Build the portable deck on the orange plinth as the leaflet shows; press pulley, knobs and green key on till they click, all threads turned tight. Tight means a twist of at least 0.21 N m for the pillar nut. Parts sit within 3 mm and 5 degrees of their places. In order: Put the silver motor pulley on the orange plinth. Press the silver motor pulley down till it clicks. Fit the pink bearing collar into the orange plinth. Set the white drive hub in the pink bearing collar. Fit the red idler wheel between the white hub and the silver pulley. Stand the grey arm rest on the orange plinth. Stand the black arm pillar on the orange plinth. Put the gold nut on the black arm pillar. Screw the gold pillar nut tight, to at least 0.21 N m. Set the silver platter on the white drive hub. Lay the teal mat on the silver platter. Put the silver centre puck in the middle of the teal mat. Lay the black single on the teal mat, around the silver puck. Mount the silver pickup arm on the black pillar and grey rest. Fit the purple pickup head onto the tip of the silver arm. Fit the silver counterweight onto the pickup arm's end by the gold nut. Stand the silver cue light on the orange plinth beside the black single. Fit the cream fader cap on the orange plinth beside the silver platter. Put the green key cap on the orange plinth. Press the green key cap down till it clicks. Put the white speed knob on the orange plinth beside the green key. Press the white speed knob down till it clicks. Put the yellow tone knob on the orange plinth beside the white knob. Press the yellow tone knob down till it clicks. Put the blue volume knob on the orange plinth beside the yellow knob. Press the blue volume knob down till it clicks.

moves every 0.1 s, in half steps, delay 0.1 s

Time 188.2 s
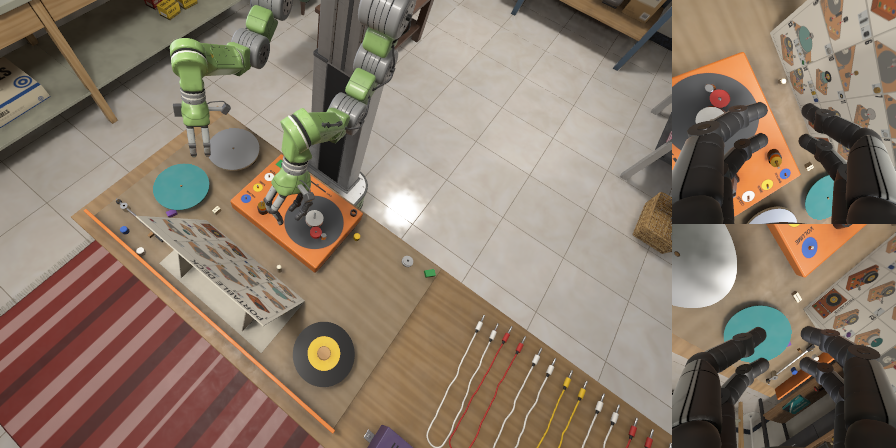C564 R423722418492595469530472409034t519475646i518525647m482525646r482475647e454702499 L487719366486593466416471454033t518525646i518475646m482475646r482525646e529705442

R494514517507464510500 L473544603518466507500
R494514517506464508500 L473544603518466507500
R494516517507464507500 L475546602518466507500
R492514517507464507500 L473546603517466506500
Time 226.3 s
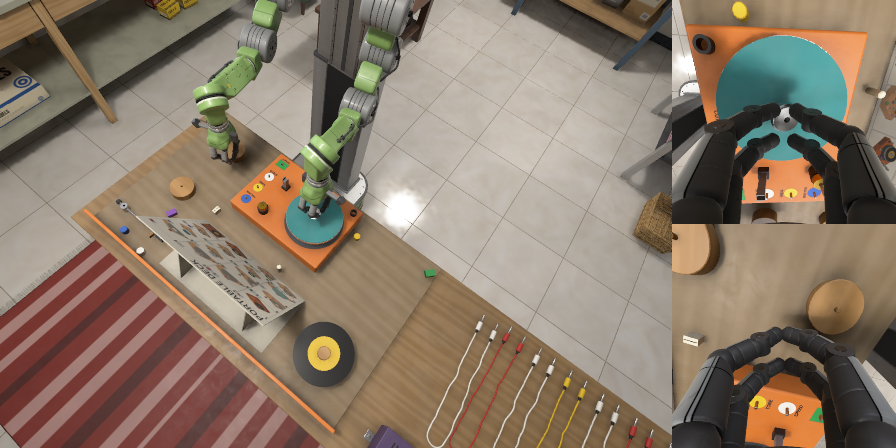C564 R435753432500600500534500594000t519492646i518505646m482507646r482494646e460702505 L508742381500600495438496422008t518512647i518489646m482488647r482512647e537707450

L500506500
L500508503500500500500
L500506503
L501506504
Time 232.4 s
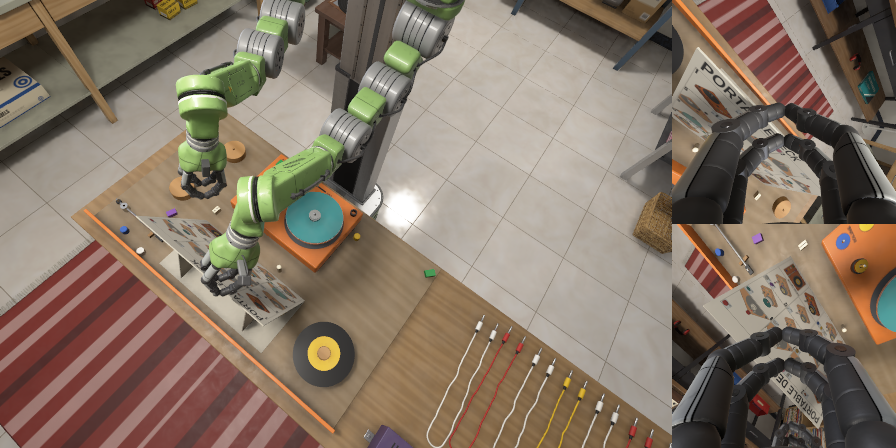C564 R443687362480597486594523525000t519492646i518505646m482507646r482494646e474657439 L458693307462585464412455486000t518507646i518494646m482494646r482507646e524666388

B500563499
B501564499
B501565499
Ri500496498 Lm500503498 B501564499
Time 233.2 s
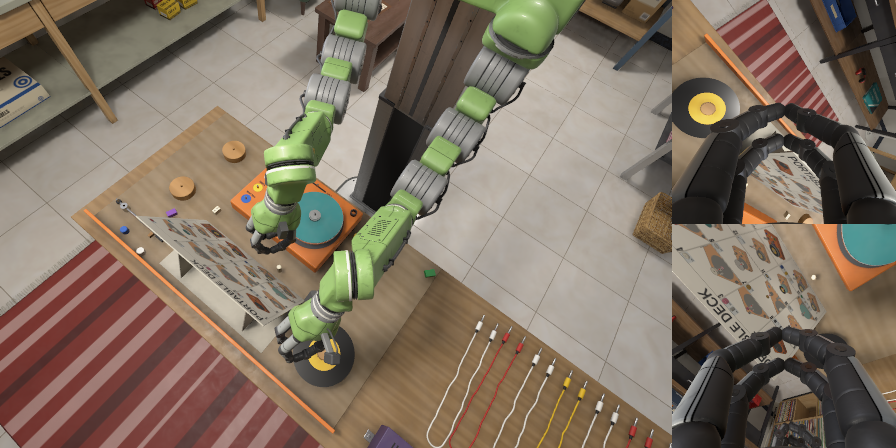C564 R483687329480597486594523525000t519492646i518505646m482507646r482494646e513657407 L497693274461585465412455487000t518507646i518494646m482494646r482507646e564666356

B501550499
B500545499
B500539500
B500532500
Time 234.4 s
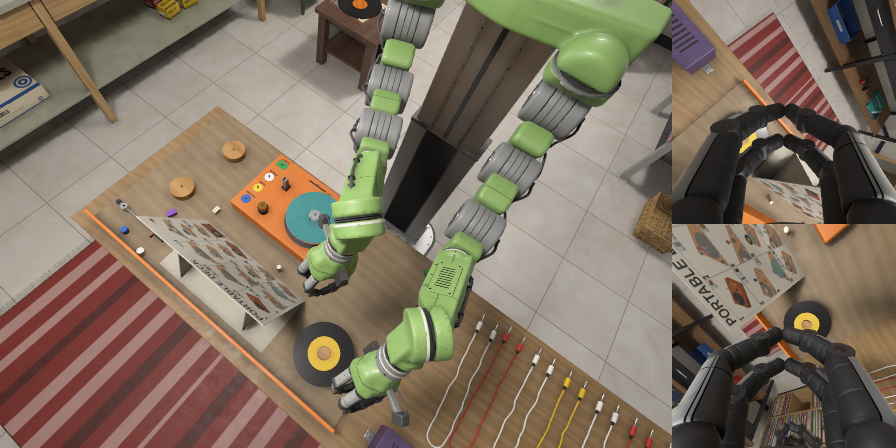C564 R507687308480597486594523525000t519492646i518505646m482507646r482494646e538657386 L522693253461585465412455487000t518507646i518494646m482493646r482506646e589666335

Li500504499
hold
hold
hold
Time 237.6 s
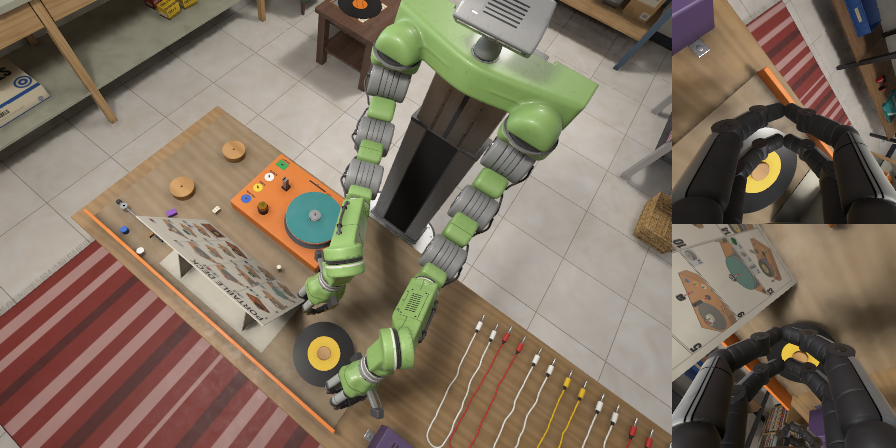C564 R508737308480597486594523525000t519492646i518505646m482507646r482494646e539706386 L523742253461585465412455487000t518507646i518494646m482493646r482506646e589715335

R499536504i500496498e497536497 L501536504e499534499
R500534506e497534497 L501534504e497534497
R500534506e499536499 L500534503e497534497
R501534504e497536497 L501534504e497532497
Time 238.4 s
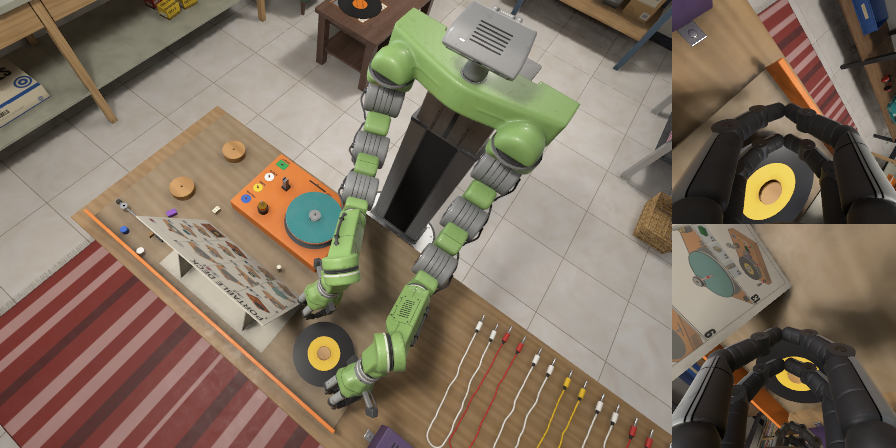C564 R508751308480597486594523525000t519492646i518505646m482507646r482494646e539720386 L523756253461585465412455487000t518507646i518494646m482493646r482506646e589729335

Li500503499
hold
hold
R500516506 L500502506
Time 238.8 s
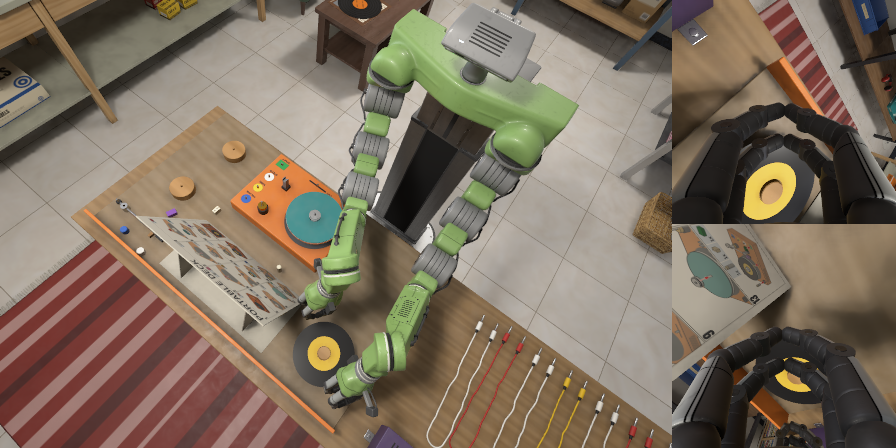C564 R508751308480597486594523525000t519492646i518505646m482507646r482494646e539720386 L523756253461585465412455487000t518507646i518494646m482493646r482506646e589730335

R501534507 L503504508
R504544507
R504536507499498499500
R503522506
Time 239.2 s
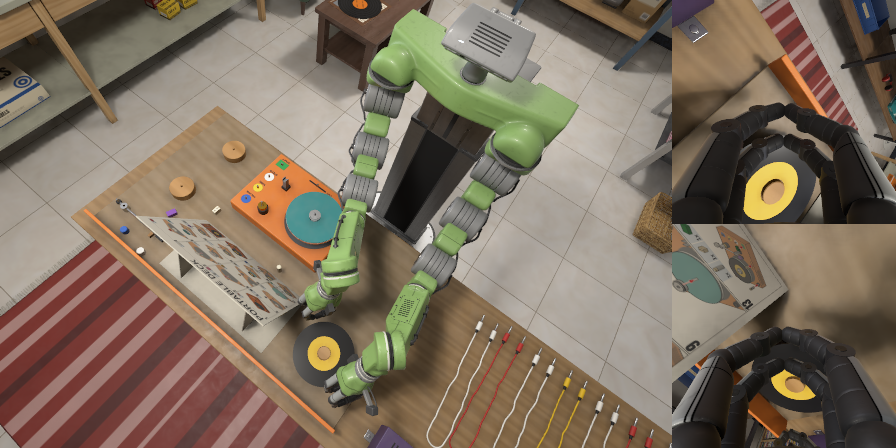C564 R508757308480597486594523525000t519492646i518505646m482507646r482494646e539726387 L523757254461585465412455487000t518507646i518494646m482493646r482506646e589731335

hold
R500500503
hold
R500502506 L501502504
R499516507 L501518504
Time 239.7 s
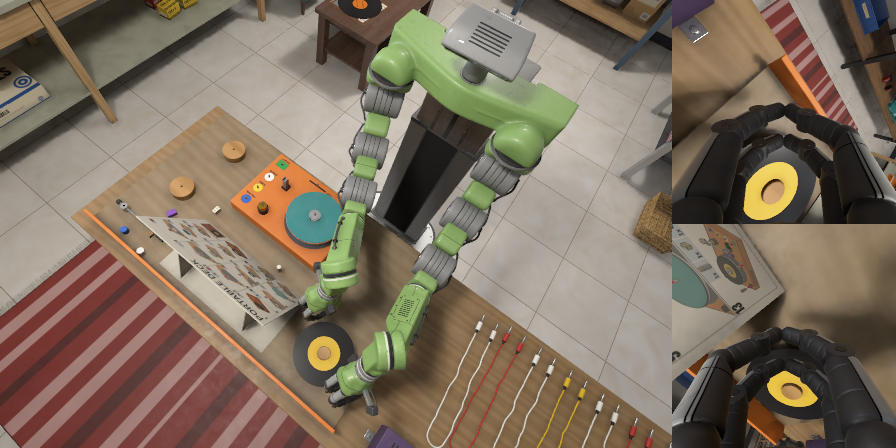C564 R508759308481597485594522526000t519492646i518505646m482507646r482494646e539727387 L523757254461585465412455487000t518507646i518494646m482493646r482506646e589731335

R500532508 L503536503
R500538508 L504542501
R499536510 L503538500m500504499
R499528507 L501528501
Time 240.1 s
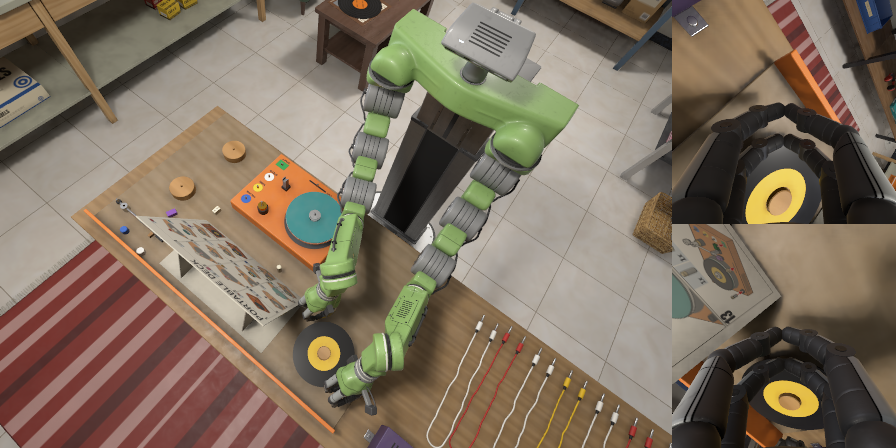C564 R508765309481597486594522526000t519492646i518505646m482507646r482494646e539731388 L523763254462585465412455487000t518507646i518494646m482493646r482506646e590734336

R500524506 L500522503
R500514503i500497499 L500514506i500504498
R500506500
R500500497 L500500508
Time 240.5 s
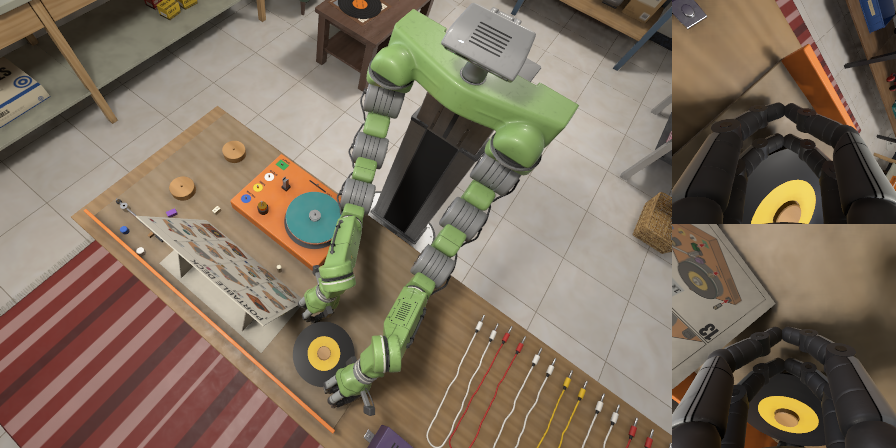C564 R508770310481597486594522526000t519492646i518505646m482507646r482494646e539735389 L523768253461585465412455487000t518507646i518494646m482494646r482507646e591737336

R504498496 L499498510
R504498496 L499498513
R503498497500500500500 L499498510
R501498499 L499498510i500503499
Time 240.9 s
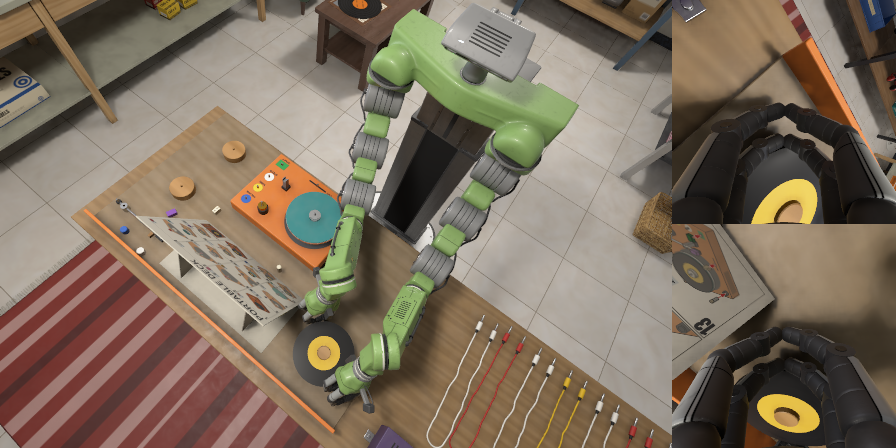C564 R508770308481597486594522526000t519492646i518505646m482507646r482494646e539734388 L523768255461585464412455487000t518507646i518494646m482494646r482507646e591738337

R501498499 L499500510
R501498499 L499500510
L497500508
R503498500
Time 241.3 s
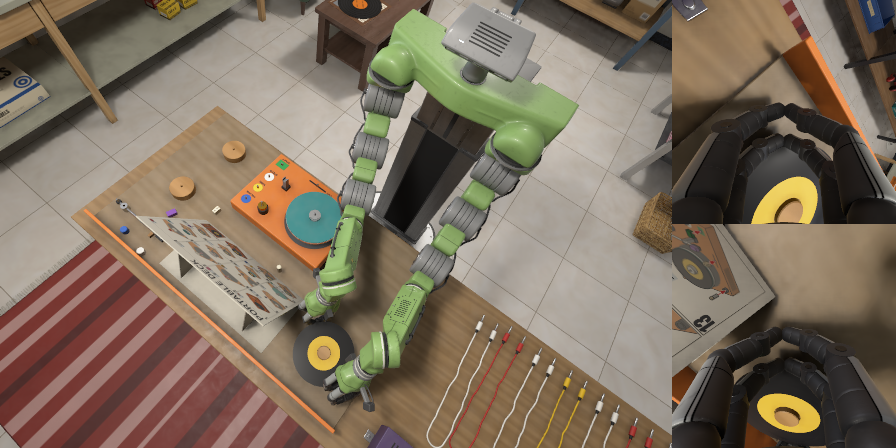C564 R508770308481597486594522526000t519492646i518505646m482507646r482494646e539733388 L523768255462585464412455487000t518507646i518494646m482494646r482507646e591738338

hold
R503496500 L497498508
R503486500 L499488510
R503476500 L499478510m500504498
R503468500 L497470508
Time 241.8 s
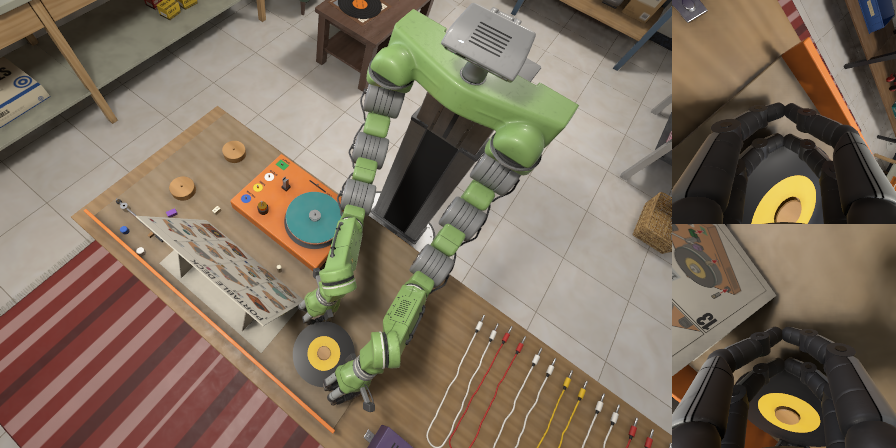C564 R508769308481597486594522526000t519492646i518505646m482507646r482494646e539733388 L523767255462585464412455487000t518507646i518494646m482493646r482506646e591738337

R504468501i500496498 L497470508
R503476503 L497480508
L497490508
L497496508
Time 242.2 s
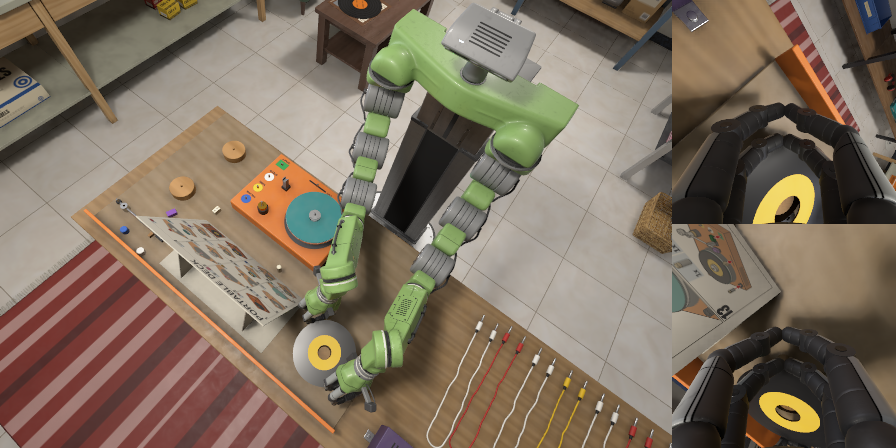C564 R508764308481597486594522526000t519492646i518505646m482507646r482494646e539730387 L523763255462585464412455487000t518507646i518494646m482493646r482506646e590736337

R503498500 Lm500505498r500496499
R503496500
R504492501 L497492508
R504484501e499484496 L497484508e497482500
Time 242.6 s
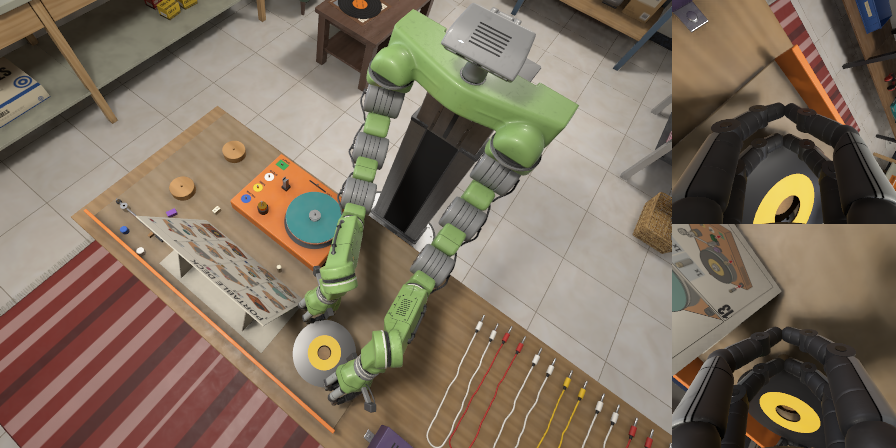C564 R508764308481597486594522526000t519492646i518505646m482507646r482494646e539730387 L523763255462585464412455487000t518507646i518494646m482493646r482506646e590735337

R504474501e499472496 L497472508e497470500
R503462500e499460496 L499462510e497460500
R503456503e499454496 L499456510m500506498e497454500
R503446503e499446496 L497448508e496446499
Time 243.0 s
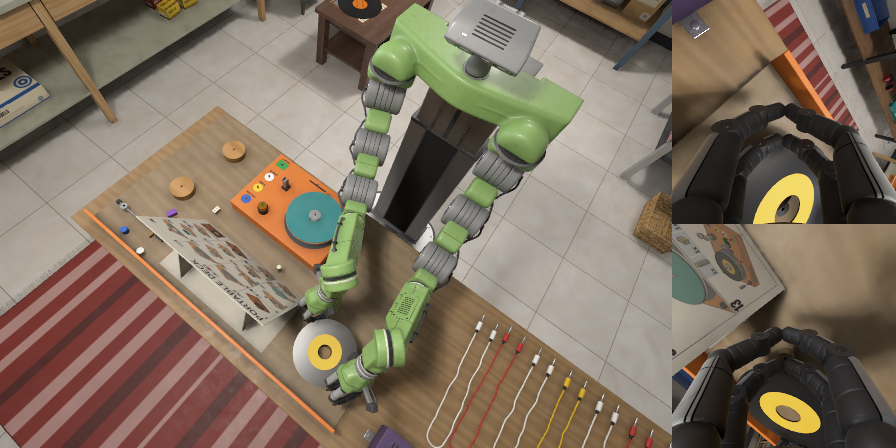C564 R508759307481597486594522526000t519492646i518505646m482507646r482494646e539725387 L523757255462585464412455487000t518507646i518494646m482492647r482506646e590731337

R504440501e499440496 L497440508e496442499
R504436501e500438494 L497436508e496440496
R504442501e499444496 L497442508e497444497
R503446503e499446496 L497448508e496446499
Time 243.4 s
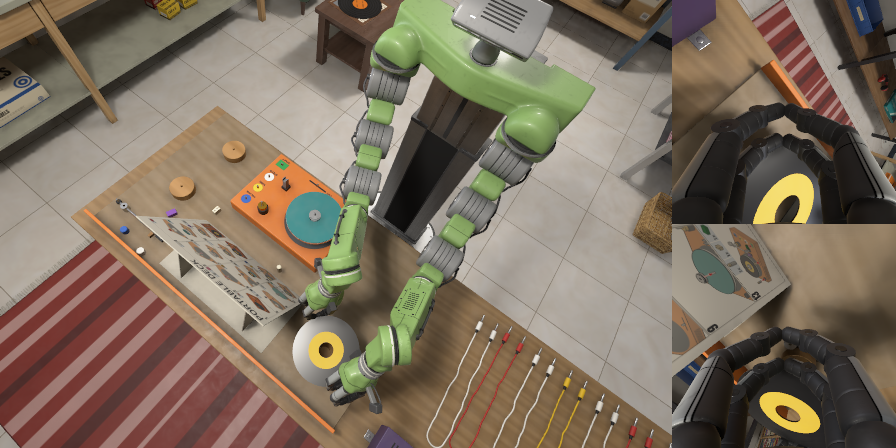C564 R508747308481597486594522525000t519492646i518505646m482507646r482494646e539714387 L523745255462585464412455487000t518507646i518494646m482492647r482506646e590720337

R501450501e499448496 L497450508e497448500
R501450501e499448496 L497450508e497448500
R503450503e499450496 L499452510e497450500
R504448501e499450496 L499452510r500496499e497450500
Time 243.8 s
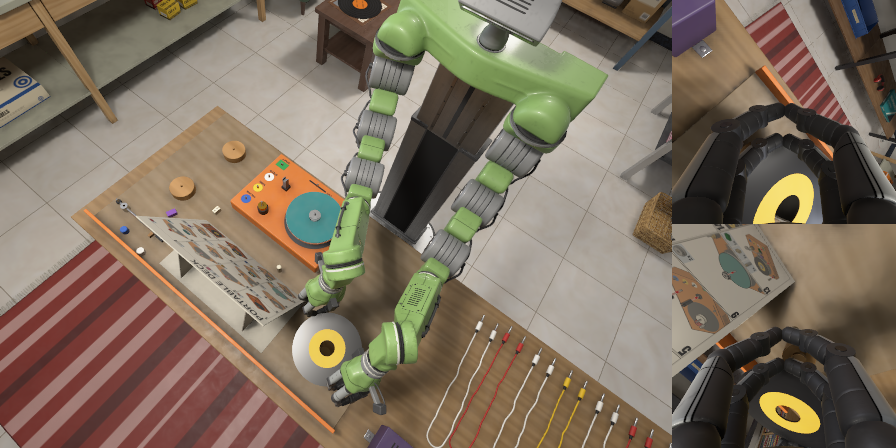C564 R508736308481597486594522526000t519492646i518505646m482507646r482494646e539702387 L523734255462585464412455487000t518507646i518494646m482492647r482506646e590708337

R504452501e499450496 L499454510e497450497
R503452500e499450496 L497454508e497450497
R501456501i500497499e499452496 L497456508m500507497r500496498e496452499
R503454503e499452496 L497454508e496452499
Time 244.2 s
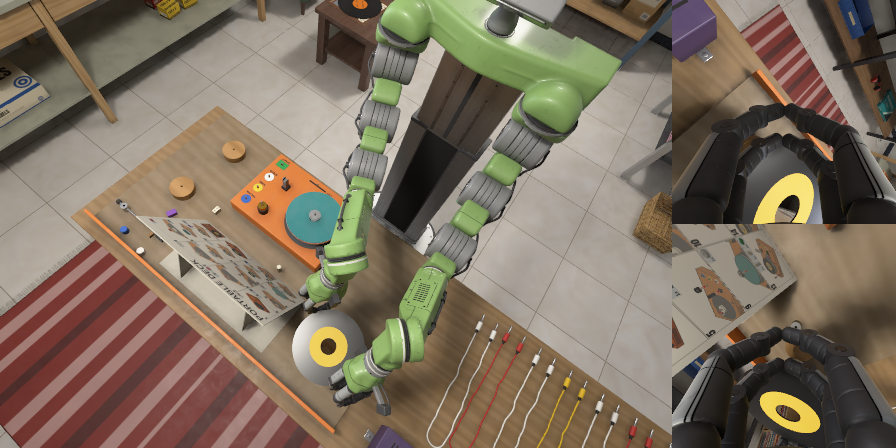C564 R508727307481597486594522526000t519492646i518505646m482507646r482494646e539695387 L523726255462585464412455487000t518507646i518494646m482492647r482505646e590701337

R503454503e499452496 L499454510e496452499
R504452501m500497499e499452496 L499452510e496450499
R503450503r500503498e499450496 L499452510e496450499
R503450503e499450496 L497452508e496450499
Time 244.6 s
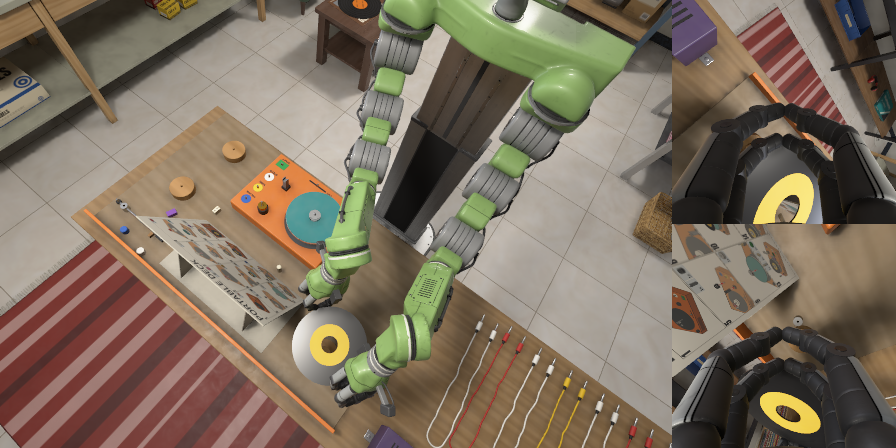C564 R508719307481597486594522525000t519492646i518505646m482507646r482494646e539686387 L523717255462585464412455487000t518507646i518494646m482492647r482505646e590692337

R503452503e499452496 L497454508e496450499
R503454503e499452496 L497454508e496452499
R501456501e499454496 L497456508e496454499
R501460501e499456496 L499458510e496456499
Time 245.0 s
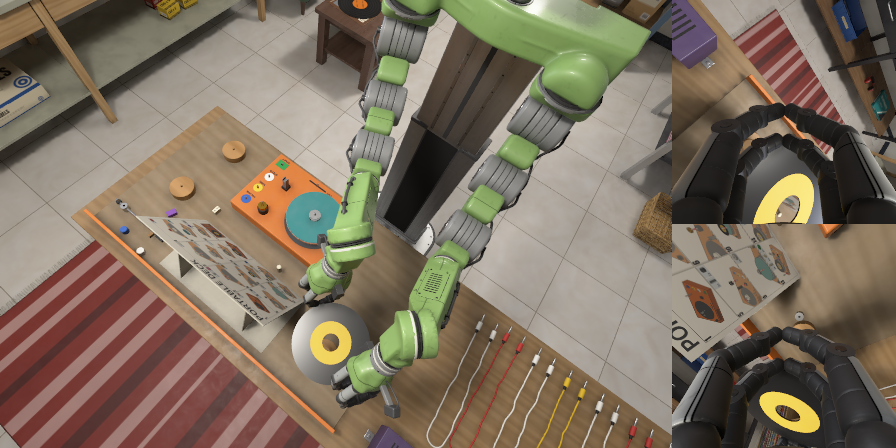C564 R508709308481597486594522526000t519492646i518505646m482506645r482493646e539676387 L523708255462585464412455487000t518507646i518494646m482492647r482505646e590682337

R503462503e499458496 L499464510e497458500
R504468501e500462497 L497468508e497460500
R504478501e499474496 L497480508e497470500
Ri500496498 L499490510
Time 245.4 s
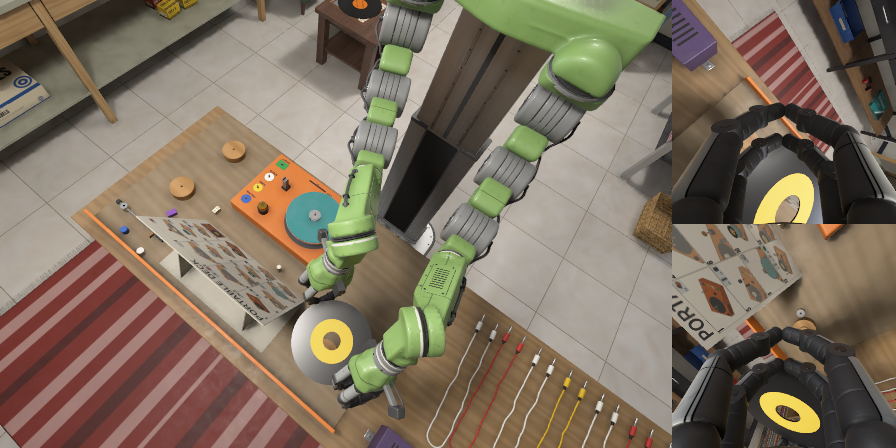C564 R508703307481597486594522526000t519492646i518505646m482506645r482493646e539669387 L523701255462585464412455487000t518507646i518494646m482492647r482505646e590675337

R503494503
hold
hold
hold
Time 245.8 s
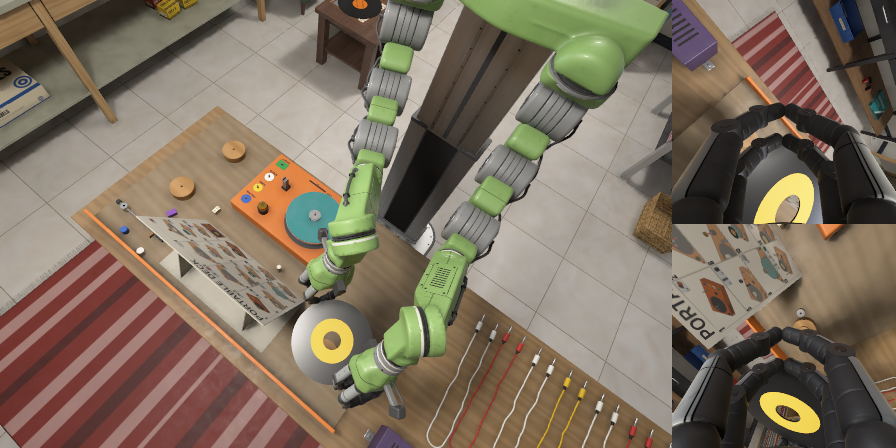C564 R508702307481597486594522526000t519492646i518505646m482506645r482493646e539668387 L523701255462585464412455487000t518507646i518494646m482492647r482505646e590673337

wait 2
B499499500
B498498500
B498497500
B498497500
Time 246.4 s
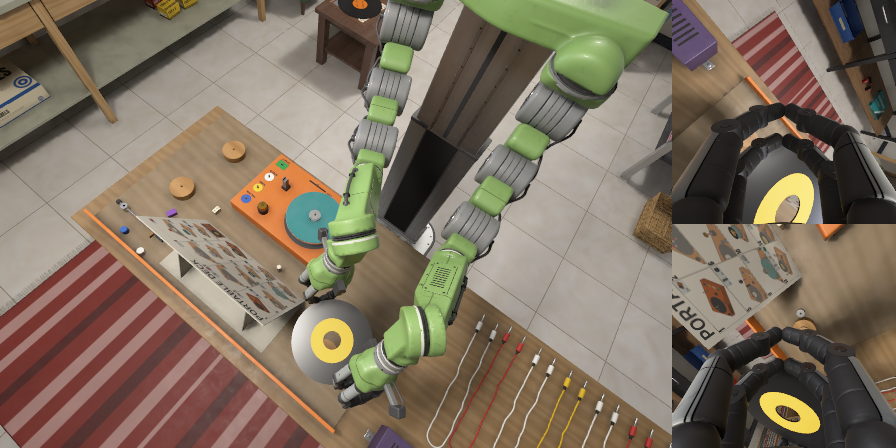C564 R508702308481597486594522526000t519492646i518505646m482506645r482493646e539668388 L523701255462585464412455487000t518507646i518494646m482492647r482505646e590673337

B497496500
B496495501
B495494501
B495494501
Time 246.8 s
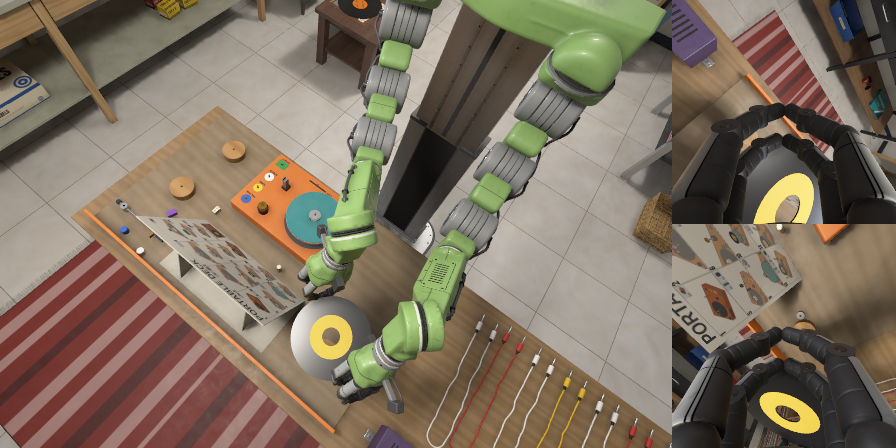C564 R508702310481597486594522526000t519492646i518505646m482506645r482493646e539668390 L523701257462585464412455487000t518507646i518494646m482492647r482505646e590673339

Lt500497499 B495493500
B494493500
Ri500497499 B494493500
B494492500
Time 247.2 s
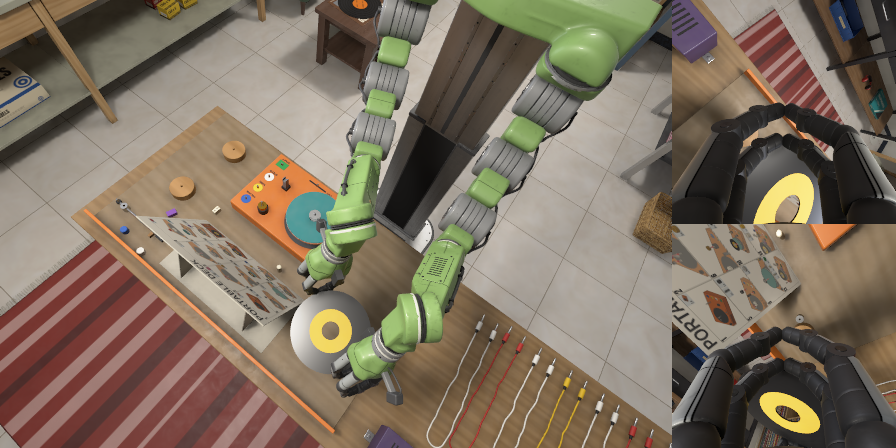C564 R507702313481597486594522526000t519492646i518505646m482506645r482493646e538668393 L522700261462585464412455487000t518507646i518494646m482492647r482505646e589673343

Li500504498 B494491501
B493491501
B493492501
B492491500
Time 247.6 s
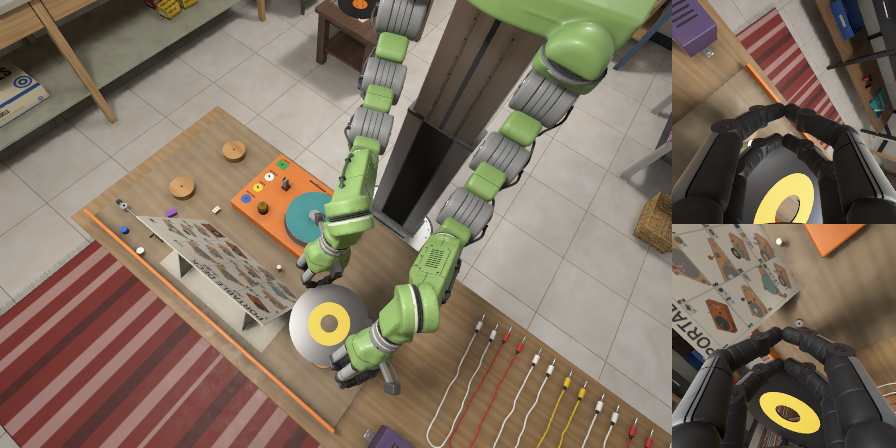C564 R506702317481597486594522526000t519492646i518505646m482506645r482493646e537668397 L522701264462585464412455487000t518507646i518494646m482492647r482505646e588673347

Rr500504499 B492491500
Lt500498499 B493491500
B494491501
B493491501
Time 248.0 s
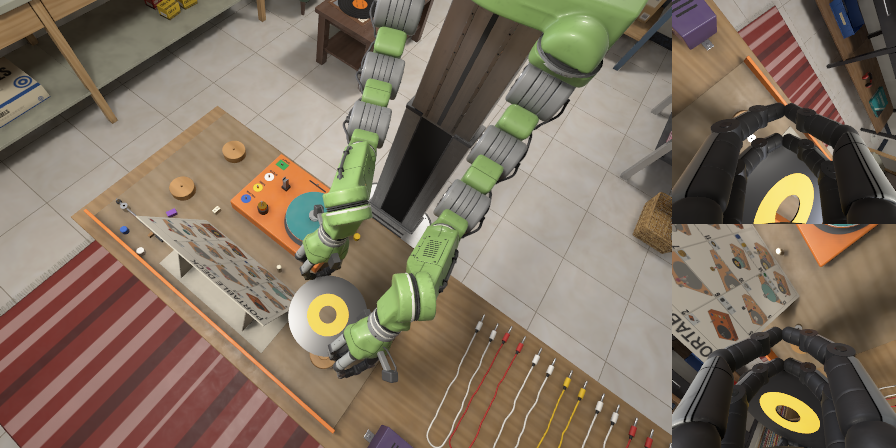C564 R506702322481597486594522526000t519492646i518505646m482506645r482493646e536668402 L521700269462585464412455487000t518507646i518494646m482492647r482505646e588673351

B493492501
B493492500
B494492500
Ri500496498 B494493500
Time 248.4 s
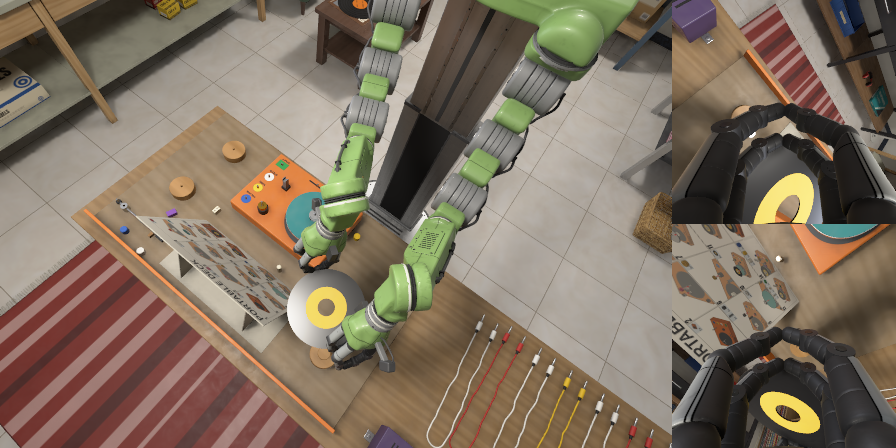C564 R505702326481597486594522526000t519492646i518505646m482506646r482493646e535668406 L520700273462585464412455487000t518507646i518494646m482492647r482505646e587673356

B495494501
B495494501
B496494500
B496495500
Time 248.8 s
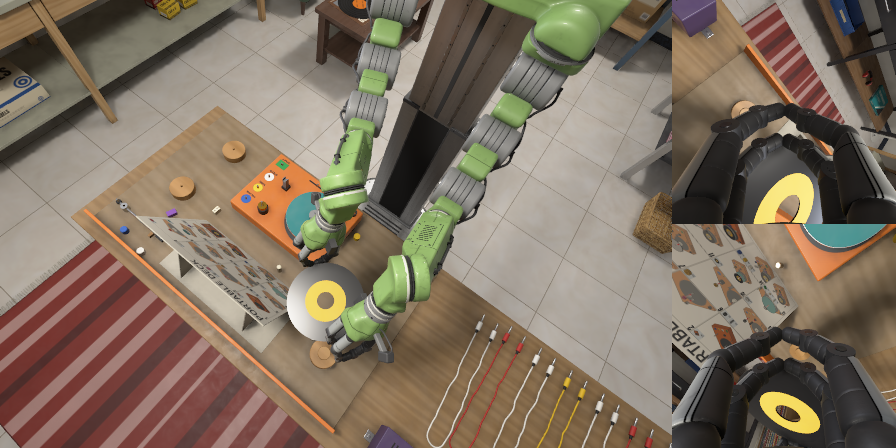C564 R504702329481597486594522526000t519492646i518505646m482506646r482493646e535668409 L520700277462585464412455487000t518507646i518494646m482492647r482505646e586673359

B496496500
Li500503499 B497496501
B498497500
B499498500
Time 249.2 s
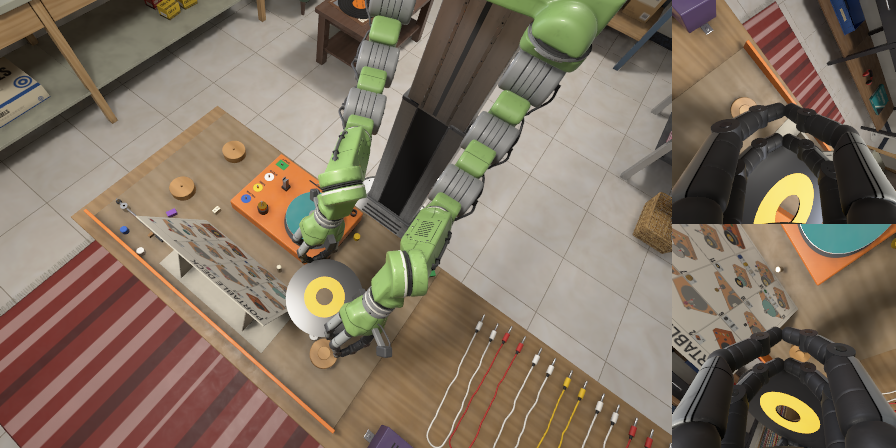C564 R504702331481597486594522526000t519492646i518505646m482506646r482493646e534668411 L519700279462585464412455487000t518507646i518494646m482492647r482505646e586673361

hold
hold
hold
hold
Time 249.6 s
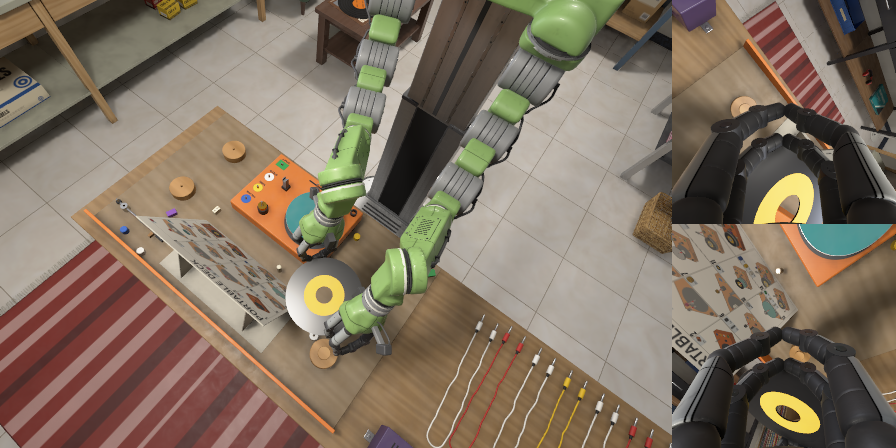C564 R504702332481597486594522526000t519492646i518505646m482506646r482493646e534668412 L519700280462585464412455487000t518507646i518494646m482492647r482505646e585673362

hold
hold
R503496520 L496498527
R501496538i500497499 L496498547501498501500
